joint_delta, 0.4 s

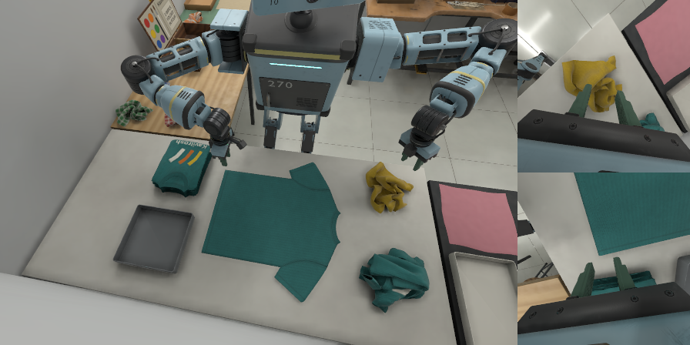R joints 113 55 -107 130 -99 78 -13, 366 -226 923, 1 0 -100, 100 -2 1, 35. L joints 29 105 -23 135 81 -76 -9, 305 453 968, 3 20 -98, 79 60 14, 43. Torso joints 460. Base. Camera 888 30 1741, -50 -12 -86, -18 98 -3

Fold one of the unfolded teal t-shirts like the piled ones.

R503500501501501502501500 L666417342505496476471500 B500500500
